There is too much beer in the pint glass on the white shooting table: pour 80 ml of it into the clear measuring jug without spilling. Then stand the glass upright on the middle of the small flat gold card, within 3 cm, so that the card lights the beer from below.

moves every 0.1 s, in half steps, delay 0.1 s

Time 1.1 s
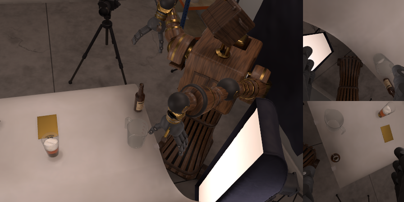C548 R522735553470589466405468499126t500425645i523574647m500574647r477574647e544713654 L544748421500600500412500548126t500576645i523426647m500426647r477426647e607719472

hold
R494504495
R482510484499500499500
R466518470496500499500
R451528456496500499500
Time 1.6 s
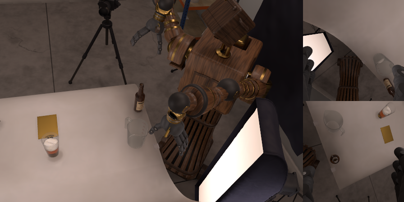C548 R518737550471589464405469500126t500425645i523574647m500574647r477574647e535715651 L544748421500600500412500548126t500576645i523426647m500426647r477426647e607719472

R440536447496500499500
R433540443496502499500
R430542443496502499500
R429544445
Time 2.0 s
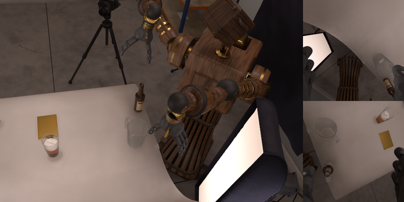C548 R503746538473588462404471501126t500425645i523574647m500574647r477574647e508726639 L544748421500600500412500548126t500576645i523426647m500426647r477426647e607719472

R426546448 L501498501
R426548451
R426548454
R424548457e444596437
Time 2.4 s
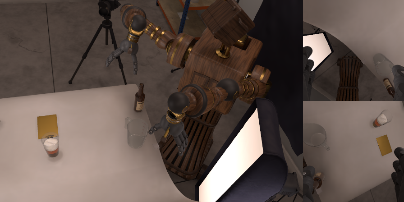C548 R485758525473588461404471501126t500425645i523574647m500574647r477574647e491743625 L544748421500600500412500548126t500576645i523426647m500426647r477426647e607719472

R424550459e458586445
R425550461499500501500e476560463
R425550464497500500500e484554470
R425552464497502500500e486570464
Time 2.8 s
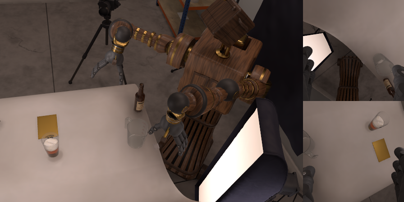C548 R470768517474588461404472501126t500425645i523574647m500574647r477574647e484759615 L544747421500600500412500548126t500576645i523426647m500426647r477426647e606720471

R424554462494502500500e488572460
R422556461491502498500
R425558461490502496500
R425558461487502497500
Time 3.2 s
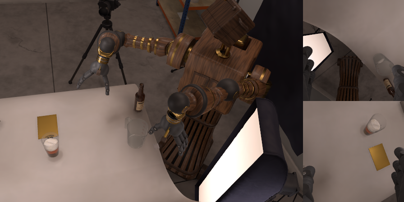C548 R452783507476586455403476504126t500425645i523574647m500574647r477574647e483775606 L544748421500600500412500548126t500576645i523426647m500426647r477426647e607719472

R427558462484502497500
R425556464481502494500
R424558465480502493500
R424560465475504492500
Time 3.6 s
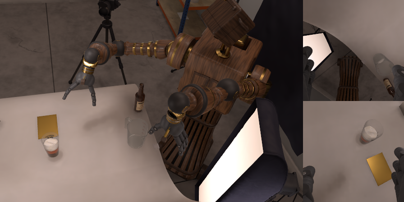C548 R436796499481581444402482508126t500425645i523574647m500574647r477574647e484787600 L544747421500600500412500548126t500576645i523426647m500426647r477426647e607719472

R423562467472504489500
R423560469471504488500
R426556475470504489500
R432552480471504490500
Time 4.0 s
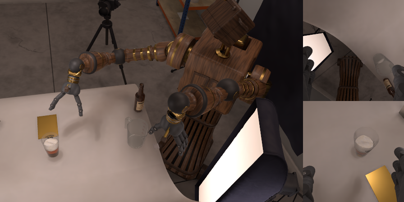C548 R422808493486570430401494513126t500425645i523574647m500574647r477574647e486795593 L544748421500600500412500548126t500576645i523426647m500426647r477426647e607719472

R445542484477504493500
R461530487486504495500
R477516493491504498500
R490504499
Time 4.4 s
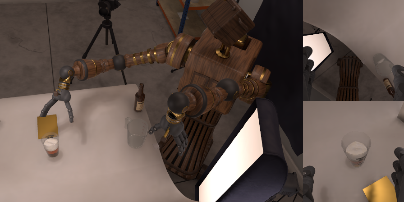C548 R414816489488562422401500515126t500425645i523574647m500574647r477574647e487799586 L544748421500600500412500548126t500576645i523426647m500426647r477426647e607719472

hold
hold
R500498500
R498506496t500508500i500492500m500492500r500492500
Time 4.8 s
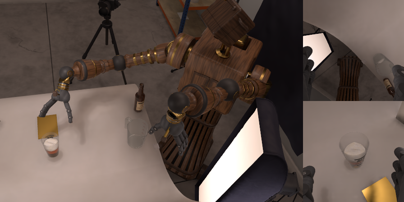C548 R413816490488562422401500516126t500425645i523573647m500573647r477573647e487799586 L544747421500600500412500548126t500576645i523426647m500426647r477426647e607719472

R498520490t500509501i500499500m500499500r500499500
R496538480503500500500t500509503i500496501m500496501r500496501
R494556471506500500500t500503499i500496499m500496499r500496499
R492564461507500498500t500506499i500494500m500494500r500494500
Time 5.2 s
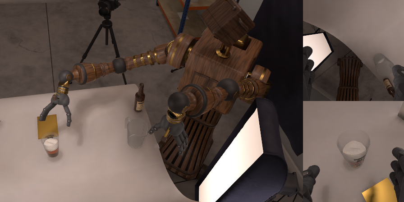C548 R412826484488564424401500515115t500434647i523566647m500566647r477566647e488802579 L544747421500600500412500548126t500576645i523426647m500426647r477426647e607719472

R492566455510502498500t500505501i500498501m500498501r500498501
R491562452511502499500t500498499i500499500m500499500r500499500
R491552452511502499500t500499499i500497499m500497499r500497499
R493540457508500499500t500506498i500491499m500491499r500491499
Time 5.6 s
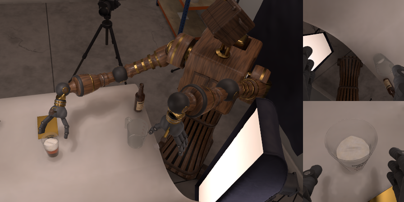C548 R410838475489569428401501516111t500435646i523564647m500564647r477564647e490802562 L544748421500600500412500548126t500576645i523426647m500426647r477426647e607719472

R496530462506500500500t500503500i500501500m500501500r500501500
R495522469t500511501i500497501m500497501r500497501
R494514473t500501500i500496500m500496500r500496500
R496506483i500497499m500497499r500497499
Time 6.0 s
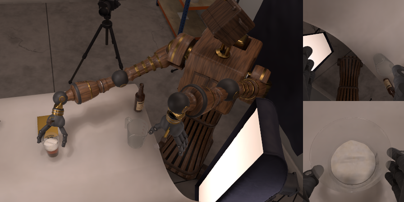C548 R409844467490571430401501516098t500442646i523558647m500558647r477558647e490796550 L544748421500600500412500548126t500576645i523426647m500426647r477426647e607719472

R498502493t500499499i500498499m500498499r500498499
R501500499t500501499i500497499m500497499r500497499
Ri500497500m500497500r500497500
Rt500504500i500497500m500497500r500497500
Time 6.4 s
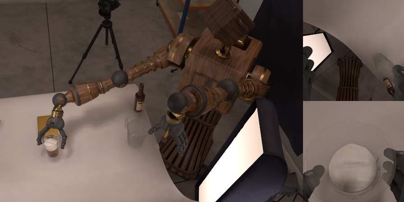C548 R409844467489571430401501516096t500442645i523556646m500556646r477556646e490795549 L544748421500600500413500549126t500576645i523426647m500426647r477426647e607719472

R500498503t500513501i500492501m500492501r500492501
R500500497t500503500i500495500m500495500r500495500
R501500496t500501500i500495500m500495500r500495500
Rt500499499i500496500m500496500r500496500
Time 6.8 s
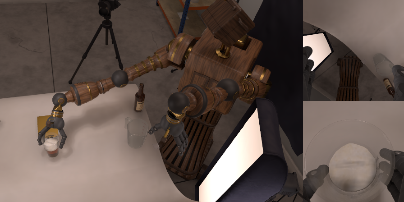C548 R409844467489571430401501516085t500448646i523550647m500550647r477550647e490795549 L544748421500600500412500548126t500576645i523426647m500426647r477426647e607719472

Rt500501499i500495500m500495500r500495500
Rt500503500i500495500m500495500r500495500
R499498504t500504500i500495500m500495500r500495500
Rt500505500i500495500m500495500r500495500
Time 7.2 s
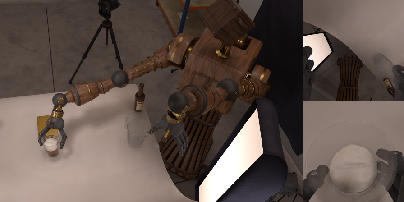C548 R409844467489571430401500516077t500450645i523544647m500544647r477544647e490795549 L544748421500600500412500548126t500576645i523426647m500426647r477426647e607719472

Ri500495500m500495500r500495500
Rt500504500i500495500m500500499r500495500
Rt500504500i500499500m500501500r500495500
Rt500499500r500495500
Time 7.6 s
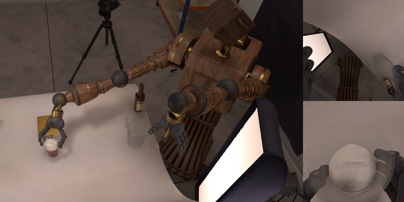C548 R409844467489571430401501516074t500452645i523541647m500544646r477539647e490795549 L544748421500600500412500548126t500576645i523426647m500426647r477426647e607719472

Rt500499500r500495500
Rt500506500i500497500m500497500r500498500
Rt500516499i500492499m500491500r500493499
Rt500526496i500487498m500487499r500488498
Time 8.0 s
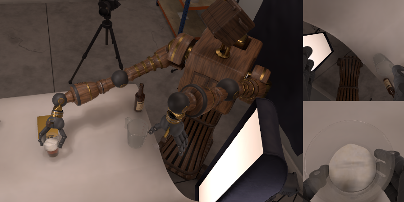C548 R409844467489571430401501516071t500454645i523541647m500543647r477537647e490795549 L544748421500600500412500548126t500576645i523426647m500426647r477426647e607719472

Rt500527496i500486499m500486499r500486498
R500496500t500527495i500484498m500485498r500485497
R501484501r500484497
R503468500
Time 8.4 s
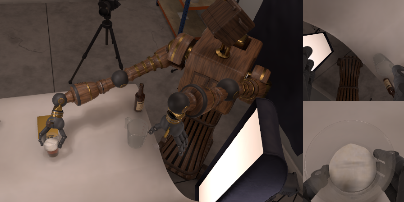C548 R409844467489571430401501516070t500455645i523540647m500542647r477537646e490795549 L544748421500600500412500548126t500576645i523426647m500426647r477426647e607719472

R504446501
R511424502
R520410504
R530404505
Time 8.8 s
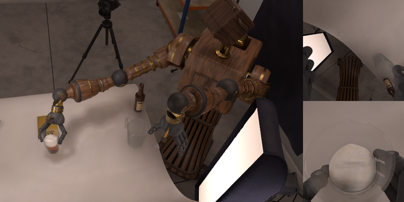C548 R411830467489571430401500516069t500455645i523540647m500542647r477537646e490798554 L544748421500600500412500548126t500576645i523426647m500426647r477426647e607719472

R544404504
R560410505500498500500
R573418508500496500500
R581426511499496499500
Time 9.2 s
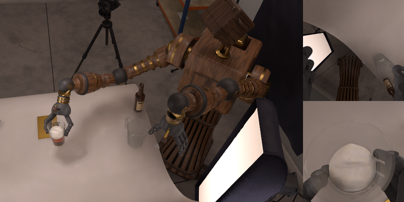C548 R424811468489571431401500515069t500455645i523540647m500542647r477537646e490801561 L544747421500600500412500548126t500576645i523426647m500426647r477426647e607719472

R584438513498496496500
R589448511501496493500
R594456514502496491500 L501500501
R599462515501496490500
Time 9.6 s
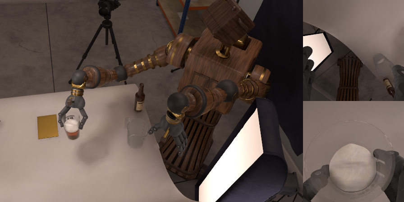C548 R443800471493572431401503514069t500455645i523540647m500542647r477537646e490804570 L544748421500600500413500548126t500576645i523426647m500426647r477426647e606720471

R600470516502496489500
R602474518502494486500
R603480519502494486500 L503498500
R602484521503496484500
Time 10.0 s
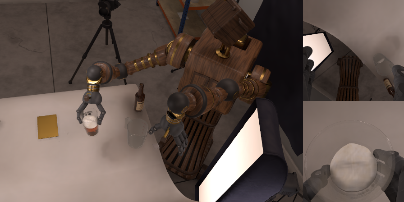C548 R465795474501573432401512511069t500455645i523540647m500542647r477537646e490805577 L544748421500600500412500548126t500576645i523426647m500426647r477426647e607719472

R601488522505496483500
R599492524503496481500
R599496526504496480500
R600498529506496478500
